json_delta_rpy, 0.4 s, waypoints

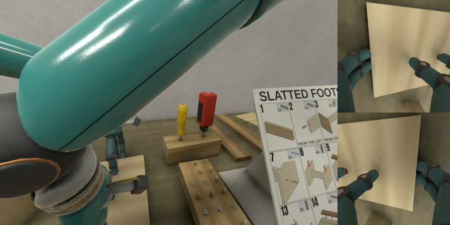R 345 121 791, 29 7 -96, -92 -24 -29, 60, tips 0 -34 146, 12 43 147, -12 43 147. L 478 155 795, -29 -8 -95, -92 -24 30, 61, tips 0 34 146, 12 -43 147, -12 -43 147. Base. Head 0 22. Camera 201 0 1069, 93 0 -38, 0 -100 0

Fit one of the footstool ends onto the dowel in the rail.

{"right": {"position": {"x": 13.6, "y": 1.6, "z": 0.8}, "rotation": {"roll": 0.3, "pitch": -1.7, "yaw": -0.3}, "grip": 0.34, "thumb": {"thumb_x": 0.0, "thumb_y": 0.1, "thumb_z": 0.1}, "index": {"index_x": 0.0, "index_y": -30.2, "index_z": -5.2}, "middle": {"middle_x": 0.0, "middle_y": -29.2, "middle_z": -5.2}}, "left": {"position": {"x": -11.6, "y": -4.2, "z": -3.0}, "rotation": {"roll": -0.3, "pitch": 1.7, "yaw": -0.3}, "grip": 0.35, "thumb": {"thumb_x": 0.0, "thumb_y": 0.2, "thumb_z": 0.0}, "index": {"index_x": 0.0, "index_y": 31.1, "index_z": -5.4}, "middle": {"middle_x": 0.0, "middle_y": 31.1, "middle_z": -5.5}}, "base": {"forward": -0.1, "left": 0.2, "turn_left": 0.0}}
